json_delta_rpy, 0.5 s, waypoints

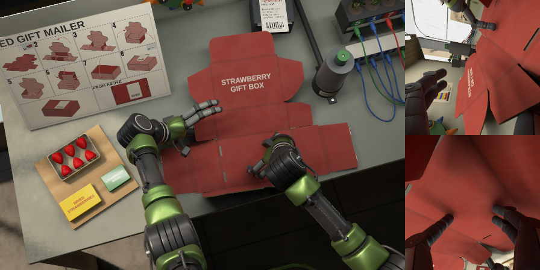R 529 -38 821, 19 25 -95, -71 70 4, 69, tips 0 -43 145, 12 43 146, -12 42 146. L 664 63 868, 13 -98 -14, -11 13 -99, 96, tips 0 59 145, 12 -54 146, -12 -54 146. Base. Camera 231 211 2168, 29 -8 -95, -27 -96 0

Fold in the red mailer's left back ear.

{"right": {"position": {"x": -1.4, "y": -0.1, "z": -9.5}, "rotation": {"roll": 0.2, "pitch": 0.5, "yaw": 0.1}, "grip": 0.56, "thumb": {"thumb_x": 0.0, "thumb_y": -2.0, "thumb_z": 1.0}, "index": {"index_x": 0.0, "index_y": -0.8, "index_z": 2.1}, "middle": {"middle_x": 0.0, "middle_y": 0.4, "middle_z": 0.0}}, "left": {"position": {"x": 1.5, "y": -18.6, "z": -2.0}, "rotation": {"roll": 3.4, "pitch": -4.8, "yaw": -4.7}, "grip": 0.63, "thumb": {"thumb_x": 0.0, "thumb_y": -9.5, "thumb_z": 0.6}, "index": {"index_x": 0.0, "index_y": -0.2, "index_z": -0.3}, "middle": {"middle_x": 0.0, "middle_y": -0.3, "middle_z": -0.3}}}
